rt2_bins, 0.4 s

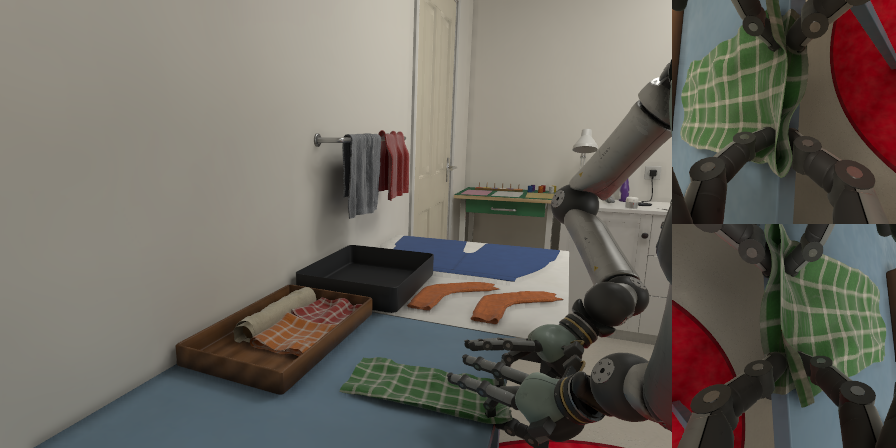R 345 70 8, 63 46 -63, 71 0 71, 1, tips 0 -7 145, 23 97 134, 0 11 148, -23 96 135. L 345 161 6, 63 -45 -64, -71 1 -70, 1, tips 0 5 145, 23 -97 134, 0 -13 148, -23 -96 134. Camera 283 869 448, 43 -88 -19, -90 -44 0

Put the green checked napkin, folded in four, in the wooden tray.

0 127 128 129 128 128 128 255 128 126 129 128 127 129 128 132 130 128 125 130 126 128 129 128 128 128 255 128 128 128 128 128 128 128 128 128 128 130 130
